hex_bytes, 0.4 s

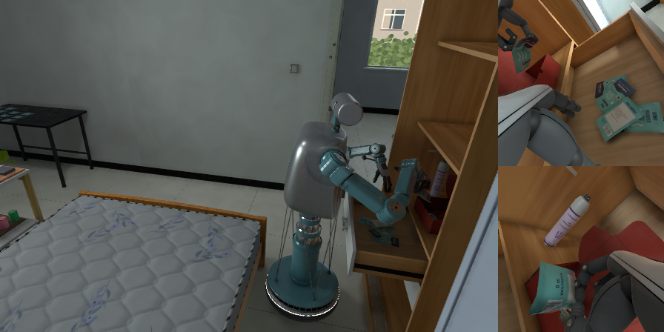R 882 812 1391, 15 99 5, 92 -15 35, 0, tips 17 32 105, 21 44 106, 6 45 63. L 792 917 1645, 0 100 0, -26 0 97, 96, tips 15 12 123, 21 -106 124, 4 -106 125. Base. Camera 1118, 1 44 90, 100 -1 0

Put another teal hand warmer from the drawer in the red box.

604B718BC80B7A7B46FFF800800800800800800800800800800800800800800800000800800800800800800800800800800800800
